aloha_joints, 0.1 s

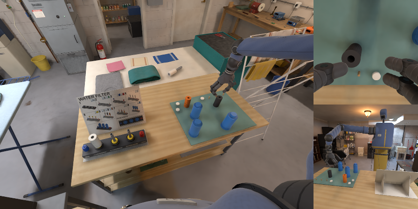R joints 100 57 -124 80 -66 10 18, 797 -616 179, 0 1 -100, -8 100 1, 59, tips 0 -41 166, 15 40 169, -15 40 169. Torso joints 903. Head -9 48. Camera 135 -23 877, 66 -10 -74, -16 -99 -1
[1.750, 0.994, -2.163, 1.390, -1.143, 0.175, 0.321, 0.38, 0.000, -0.041, 0.166, 0.015, 0.040, 0.169, -0.015, 0.040, 0.169, 0.903, -0.161, 0.835]

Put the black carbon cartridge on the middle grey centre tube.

[1.708, 0.985, -2.166, 1.306, -1.112, 0.186, 0.262, 0.38, 0.000, -0.041, 0.167, 0.015, 0.040, 0.169, -0.015, 0.040, 0.169, 0.903, -0.160, 0.833]
